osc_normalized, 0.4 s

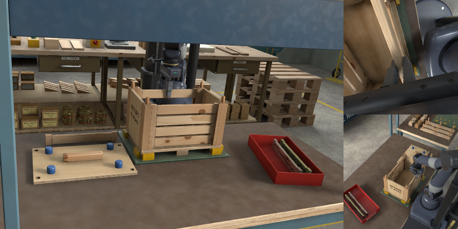R 255 -93 186, 0 1 -100, -100 -1 0, 11. Base. Camera 1649 -642 635, -87 36 -34, 35 93 10

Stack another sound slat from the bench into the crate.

[0.000, -0.001, -0.225, 0.000, 0.000, 0.000, 1.00, 0.000, 0.000, 0.000]
